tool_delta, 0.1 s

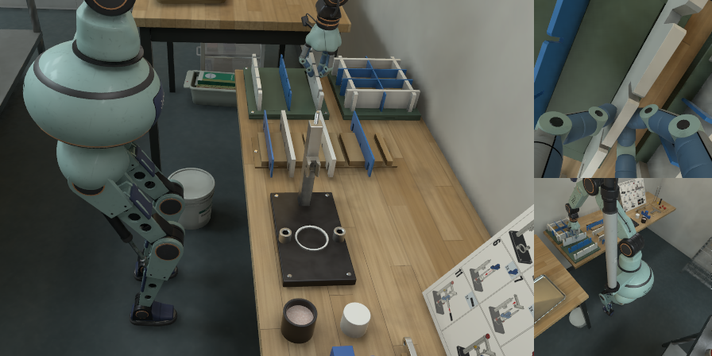R 190 698 1313, -3 99 10, 100 3 6, 4, tips 0 -14 146, 7 5 143, -3 5 145. Base. Camera 1556, 4 64 77, 100 -7 0

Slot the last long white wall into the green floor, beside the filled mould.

R499501509500496500520t500526483i476485480m526481474 B500500500
